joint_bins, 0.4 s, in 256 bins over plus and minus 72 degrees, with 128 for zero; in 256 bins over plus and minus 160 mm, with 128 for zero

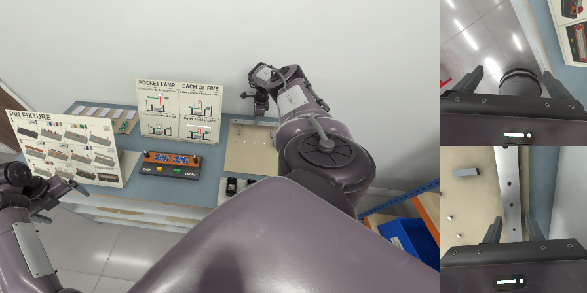R joints 75 61 -121 26 -59 35 34, 397 -708 45, 0 0 -100, 55 -84 0, 42. L joints 39 -8 1 63 -29 -104 33, 621 128 106, 0 0 -100, 0 -100 0, 110. Torso joints 776. Base. Head -49 52. Camera 105 -61 680, 40 -47 -79, -76 -65 0

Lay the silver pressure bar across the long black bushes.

124 126 123 127 135 133 134 97 128 128 128 128 128 128 128 255 127 128 128 128 128 128
